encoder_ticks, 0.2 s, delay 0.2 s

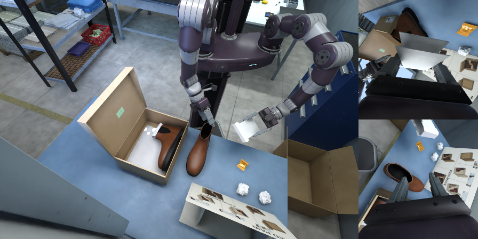R joints 27 36 28 129 -56 -43 96, 363 -203 1047, 45 40 -80, 81 20 55, 55. L joints 5 65 22 99 -82 -61 15, 398 26 982, 14 -86 -50, 88 34 -34, 83. Torso joints 905. Base. Camera 834 -450 1727, -58 13 -80, 17 99 4
2359,2456,2361,3517,1413,1560,3139,55,2109,2790,2304,3174,1109,1355,2221,83,905,0,0,2048

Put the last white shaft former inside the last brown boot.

2352,2478,2361,3500,1205,1466,3043,55,2111,2781,2313,3197,1033,1305,2219,82,905,0,0,2048
